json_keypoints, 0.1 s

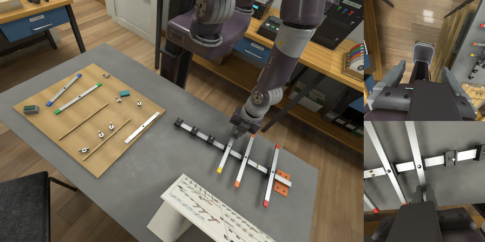R 351 -355 52, 1 0 -100, -100 -9 -1, 13. L 350 25 321, 0 0 -100, 0 -100 0, 94. Base. Camera 290 -800 593, -20 54 -81, 82 55 16
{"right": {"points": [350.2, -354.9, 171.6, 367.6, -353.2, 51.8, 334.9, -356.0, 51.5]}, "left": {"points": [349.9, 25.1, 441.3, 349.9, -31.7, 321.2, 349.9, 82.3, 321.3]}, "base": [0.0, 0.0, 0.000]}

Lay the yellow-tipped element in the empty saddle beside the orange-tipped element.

{"right": {"points": [350.1, -355.1, 166.7, 361.1, -354.0, 46.8, 341.2, -355.7, 46.7]}, "left": {"points": [350.0, 25.0, 441.2, 350.0, -31.8, 321.1, 349.9, 82.2, 321.4]}, "base": [0.2, 0.0, 0.000]}
